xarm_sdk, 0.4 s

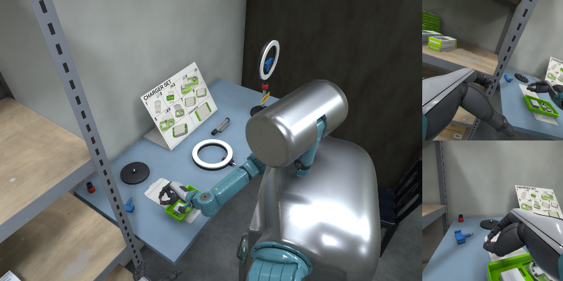R 508 -121 76, 70 24 -67, 58 -74 34, 2, tips 15 34 124, 16 58 125, 7 44 64. L 372 151 126, 9 -87 -49, -99 -11 1, 96, tips 15 12 123, 21 -106 124, 4 -106 125. Base. Camera 71 495 1037, 26 -70 -67, -94 -33 -1
right.set_servo_cartesian([507.9, -121.0, 76.0, 153.1, -40.8, 56.6])
right.set_gripper_position(16)
right.move_thumb(15.4, 34.3, 124.0)
right.move_index(15.8, 58.1, 125.3)
right.move_middle(6.6, 44.0, 64.0)
left.set_servo_cartesian([371.9, 151.4, 125.7, 178.3, -60.8, -81.9])
left.set_gripper_position(850)
left.move_thumb(15.2, 12.0, 123.1)
left.move_index(21.2, -105.7, 124.2)
left.move_middle(4.1, -106.2, 125.3)
base.move(0.0, 0.0, 0.0)

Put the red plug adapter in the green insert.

right.set_servo_cartesian([458.6, -165.1, 76.0, 152.7, -40.8, 86.8])
right.set_gripper_position(5)
right.move_thumb(16.3, 41.9, 121.8)
right.move_index(16.8, 50.5, 123.0)
right.move_middle(6.6, 45.0, 62.5)
left.set_servo_cartesian([372.2, 151.5, 125.6, 178.3, -60.8, -81.9])
left.move_thumb(15.1, 11.9, 123.1)
left.move_index(21.2, -105.6, 124.3)
left.move_middle(4.1, -106.1, 125.3)
